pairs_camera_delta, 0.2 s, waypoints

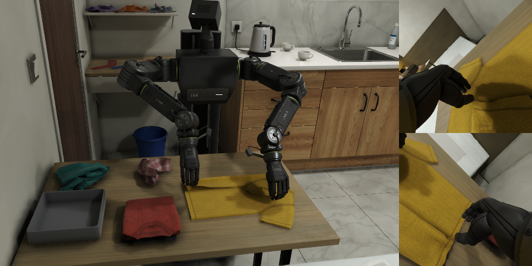R -23 158 1223, -5 84 54, 16 54 -82, 35, tips 12 16 104, 17 64 105, 3 64 105, -10 64 102, -23 65 92. L 253 216 1222, 0 96 29, -16 -29 94, 13, tips 13 -27 104, 18 -52 105, 3 -52 105, -10 -52 102, -23 -54 92. Base. Camera 1489, 2 -91 -42

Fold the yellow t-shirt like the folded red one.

R: position x=+0 y=+0 z=+0 grip=-1 thumb thumb_x=+0 thumb_y=+0 thumb_z=+0 index index_x=+0 index_y=-1 index_z=+0 middle middle_x=+0 middle_y=-1 middle_z=+0 ring ring_x=+0 ring_y=-1 ring_z=+0 little little_x=+0 little_y=-1 little_z=+0 | L: position x=+0 y=-12 z=-12 rotation rx=-0.2 ry=+0.0 rz=+0.0 grip=+7 thumb thumb_x=+0 thumb_y=+3 thumb_z=+0 index index_x=+0 index_y=-3 index_z=+0 middle middle_x=+0 middle_y=-3 middle_z=+0 ring ring_x=+0 ring_y=-3 ring_z=+0 little little_x=+0 little_y=-3 little_z=+0 | base forward=+0 left=+0 turn_left=+0.0
